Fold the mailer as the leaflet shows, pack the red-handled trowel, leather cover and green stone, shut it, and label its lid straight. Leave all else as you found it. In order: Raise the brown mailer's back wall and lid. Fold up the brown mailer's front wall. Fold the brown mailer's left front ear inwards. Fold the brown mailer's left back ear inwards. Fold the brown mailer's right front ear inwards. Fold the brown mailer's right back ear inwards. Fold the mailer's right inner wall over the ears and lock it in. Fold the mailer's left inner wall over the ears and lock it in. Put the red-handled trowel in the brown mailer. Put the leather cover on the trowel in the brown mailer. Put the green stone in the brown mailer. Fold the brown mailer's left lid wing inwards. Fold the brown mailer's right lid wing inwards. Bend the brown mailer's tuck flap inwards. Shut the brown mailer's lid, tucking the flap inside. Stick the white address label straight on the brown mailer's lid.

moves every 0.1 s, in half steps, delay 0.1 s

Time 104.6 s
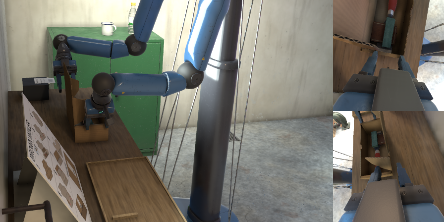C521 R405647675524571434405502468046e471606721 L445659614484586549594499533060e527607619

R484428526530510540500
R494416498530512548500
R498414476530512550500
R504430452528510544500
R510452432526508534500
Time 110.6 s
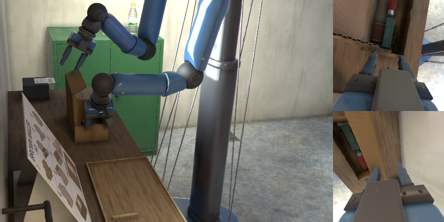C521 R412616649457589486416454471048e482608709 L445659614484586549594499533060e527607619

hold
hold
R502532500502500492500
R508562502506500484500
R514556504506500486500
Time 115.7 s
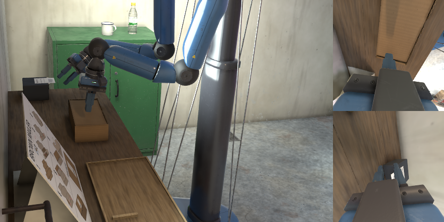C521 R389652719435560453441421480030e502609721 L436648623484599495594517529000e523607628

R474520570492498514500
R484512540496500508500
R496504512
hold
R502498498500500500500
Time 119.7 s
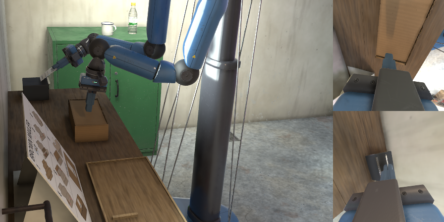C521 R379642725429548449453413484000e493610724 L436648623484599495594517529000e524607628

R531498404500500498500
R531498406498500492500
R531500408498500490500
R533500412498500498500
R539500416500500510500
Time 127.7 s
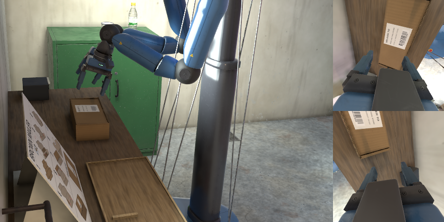C521 R420640694450581469420443480070e526604731 L434638646470595491590531529085e525607633

hold
hold
hold
hold
hold
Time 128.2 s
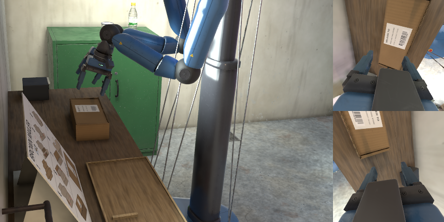C521 R420640694450581469420443480070e526604731 L434638646470595491590531529085e525607633

done
